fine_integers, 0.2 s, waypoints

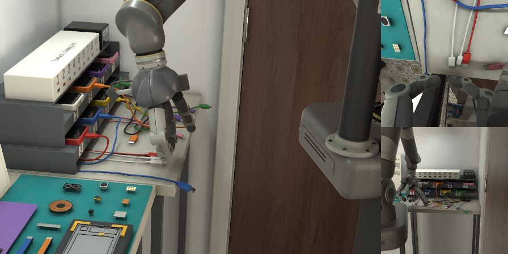R 151 445 889, -18 -20 -96, 95 -30 -12, 15, tips 0 -20 158, 30 128 154, 0 18 161, -30 125 157. Base. Camera -944 607 1415, 90 -17 -39, -17 -99 4
15131,44505,88932,24578,18333,-4137,1472,0,-2005,15796,3034,12752,15417,0,1797,16058,-3034,12464,15679,0,0,0

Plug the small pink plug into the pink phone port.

16994,44080,90132,24586,18342,-4152,1471,0,-2025,15806,3034,12638,15482,0,1736,16063,-3034,12420,15723,5,3,3
